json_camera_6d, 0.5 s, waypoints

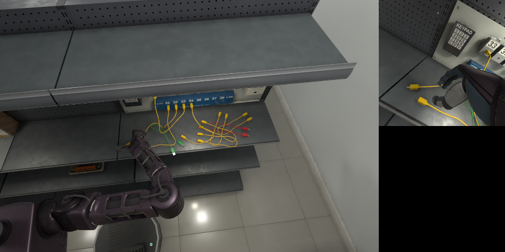R -266 74 933, -26 44 86, -8 -90 44, 25, tips 13 21 104, 18 58 105, 3 59 105, -10 59 102, -23 60 92. Base. Camera 2001, -1 -50 -87
{"arm": {"position": [-0.266, 0.074, 0.933], "rotation": [-0.963, -0.041, -0.265, -0.082, -0.896, 0.437], "gripper": 0.025, "thumb": [0.013, 0.021, 0.104], "index": [0.018, 0.058, 0.105], "middle": [0.003, 0.059, 0.105], "ring": [-0.010, 0.059, 0.102], "little": [-0.023, 0.060, 0.092]}, "base": [0.000, 0.000, 0.000]}

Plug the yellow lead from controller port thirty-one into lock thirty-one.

{"arm": {"position": [-0.267, 0.102, 0.988], "rotation": [-0.958, -0.010, -0.288, -0.122, -0.892, 0.436], "gripper": 0.026, "thumb": [0.013, 0.020, 0.104], "index": [0.018, 0.059, 0.105], "middle": [0.003, 0.059, 0.105], "ring": [-0.010, 0.059, 0.102], "little": [-0.023, 0.060, 0.091]}, "base": [0.000, 0.000, 0.000]}
